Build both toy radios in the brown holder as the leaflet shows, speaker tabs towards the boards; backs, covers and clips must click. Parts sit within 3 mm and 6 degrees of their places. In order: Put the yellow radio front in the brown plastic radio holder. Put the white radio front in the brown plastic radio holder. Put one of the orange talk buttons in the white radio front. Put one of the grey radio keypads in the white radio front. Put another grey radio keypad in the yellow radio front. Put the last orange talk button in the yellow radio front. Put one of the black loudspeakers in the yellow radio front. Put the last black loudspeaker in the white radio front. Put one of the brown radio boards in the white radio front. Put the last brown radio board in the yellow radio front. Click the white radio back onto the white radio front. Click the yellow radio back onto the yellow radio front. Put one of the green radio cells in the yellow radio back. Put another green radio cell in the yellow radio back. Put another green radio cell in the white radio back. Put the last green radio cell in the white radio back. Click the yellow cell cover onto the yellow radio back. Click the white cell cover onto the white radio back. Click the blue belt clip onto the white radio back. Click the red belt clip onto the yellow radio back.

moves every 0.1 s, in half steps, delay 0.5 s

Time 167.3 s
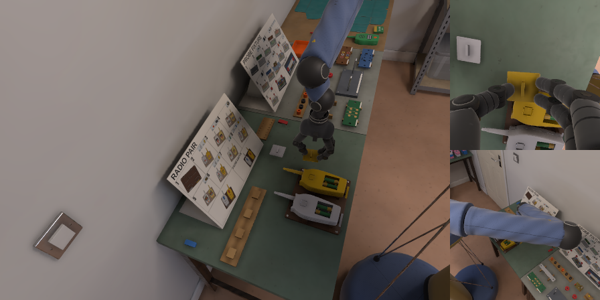C551 R554719405499600501594501466033t500471676i515527678m485527678e593588492

R505516494
hold
hold
R500496496
hold
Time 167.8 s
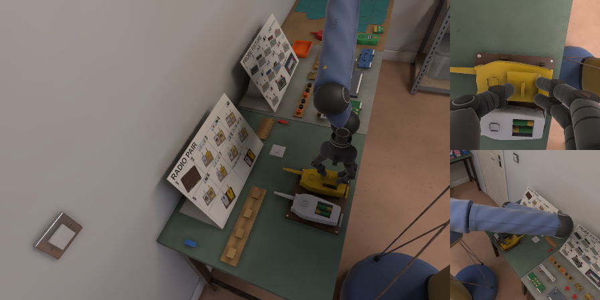C551 R564723386501600500591500459033t500471676i515527678m485527678e581597484

hold
R504508497500500504500
R505518498501500507500
R505518498
R502512496
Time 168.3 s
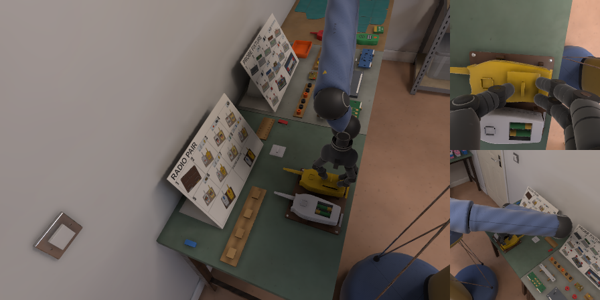C551 R564724386501600500591499459033t500471676i515527678m485527678e581598484

R502508496499500502500
R501512498
R501514498
R501514498e505502503
R501516498
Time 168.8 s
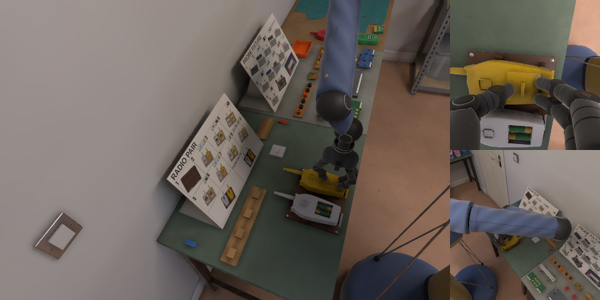C551 R564727386498600500591502459033t500471676i515527677m485527678e582600484

R501514498
R501506498
R501498498
hold
hold
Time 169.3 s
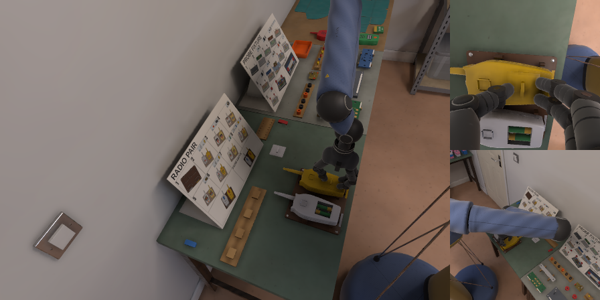C551 R564728386497600500591502459033t500471676i515526677m485526677e582599484

R502498496
hold
hold
Rt500502499i500499500m500499500
Rt500499500i500503501m500503501
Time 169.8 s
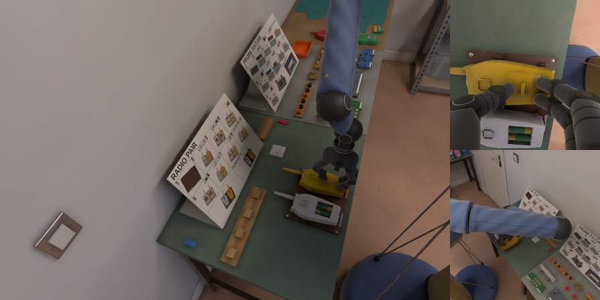C551 R564728386498600500591502459033t500471676i515527677m485527677e582599484

Rt500496500i500505501m500505501
hold
Ri500506501m500505500
R501496498m500505500
R498478504i500505501
R489460512m500501500
R466458539i500499500m500499500
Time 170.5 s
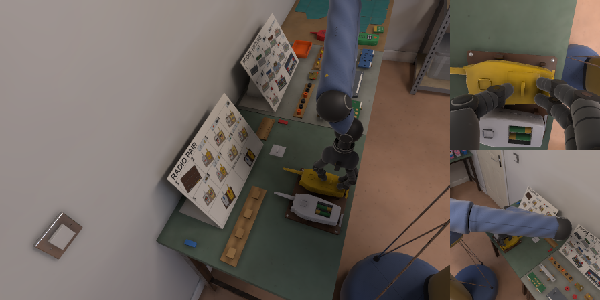C551 R564728386497600500591502459038t500468677i515529677m485529678e583599484

R443470567502500501500
R428484587e553456537
R420492594502500501500m500499500e547460531
R415496598e542470524
R416496596e536474521
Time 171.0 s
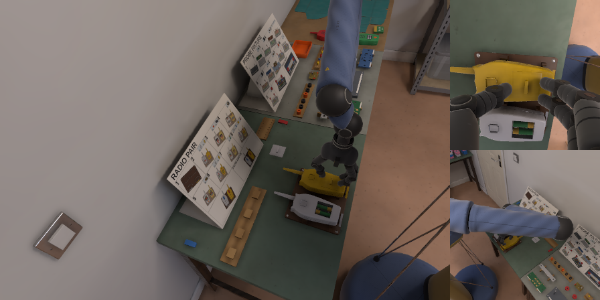C551 R561722389497600500591503459044t500467677i515534678m485533678e585594487

R418496597e528480515
R418500597503500504500e520484510
R426518586e507496504
R439534570
R461548545
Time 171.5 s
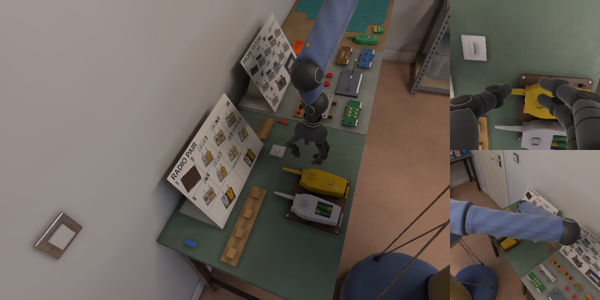C551 R542720412497600501591503459042t500467677i515532678m485532678e594586493

R482554522
R498546504
R502530496503500504500
R502514496
R502502496
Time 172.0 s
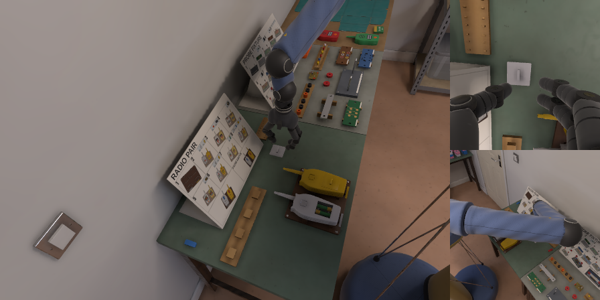C551 R523726435497600501591503459042t500467677i515532678m485532678e596585494

hold
hold
R501508498501500498500
R501518498499500497500
R501520498
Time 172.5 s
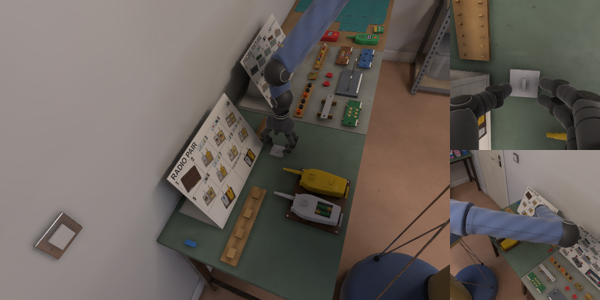C551 R522734436495600502591505459042t500467677i515532678m485532678e595589493

R501516498
R502508496
hold
hold
hold
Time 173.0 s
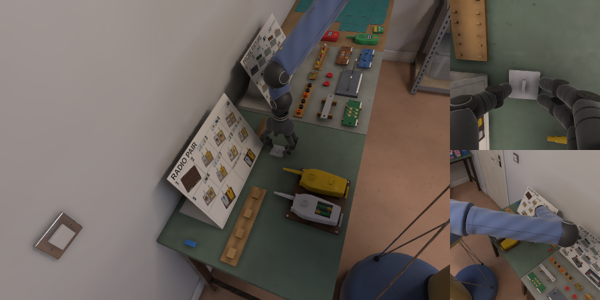C551 R522737436497600502591504459042t500467677i515532678m485532678e594591492

Rt500505500i500495500m500495500
R501498498
Rt500505500i500495500m500495500
Rt500501500i500499500m500499500
Rt500504499i500497499m500498500
Rt500506498i500496499m500497499
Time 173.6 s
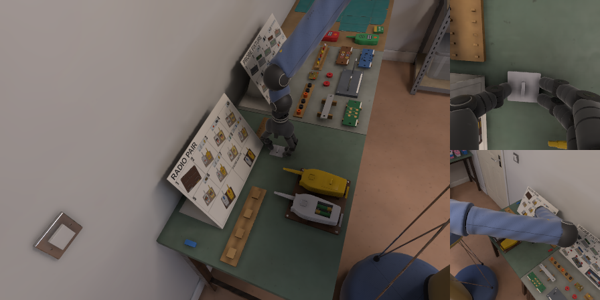C551 R522739436497600502591504459040t500468677i515531678m485531678e594592492

R501484498
R501460498i500497499e505476507
R506430489
R513406471
R525410439
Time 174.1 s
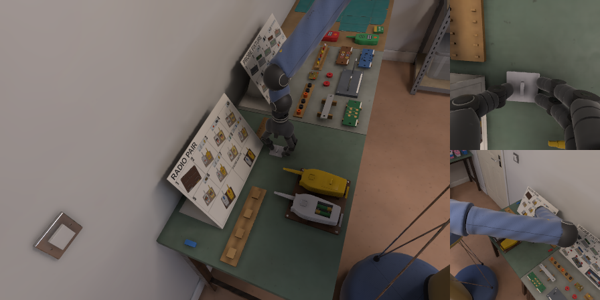C551 R522739436497600502591504459034t500471677i515527678m485527678e594592492

R536438404499500497500
R548470376500500496500e448504475
R550490368500500496500e436516467
R550496368e433524461
R553498367499500497500e429530454
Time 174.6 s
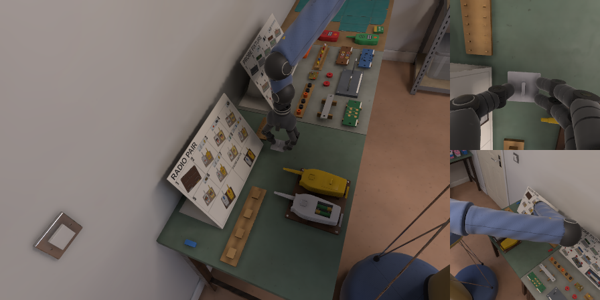C551 R523724432496600502591505459033t500472676i515527678m485527678e596585494

R555498368497500496500e425534445
R552498369497502496500e420532441
R549498375
R547500378499500497500
R541508395
